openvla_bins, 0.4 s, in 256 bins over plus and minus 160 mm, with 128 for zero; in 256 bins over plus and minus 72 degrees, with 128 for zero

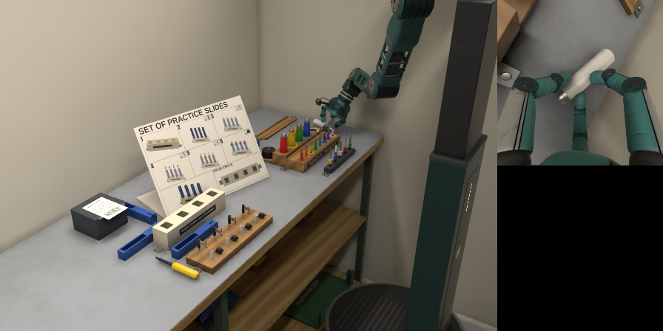R 324 -170 2257, -30 54 79, 48 -63 61, 29, tips 0 -23 153, 21 12 152, -19 11 152. Base. Camera 922, -2 -89 -46

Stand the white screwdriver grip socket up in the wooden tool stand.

128 108 117 128 128 128 20 128 128 128 128 128 128 128 127 128 128 128 128
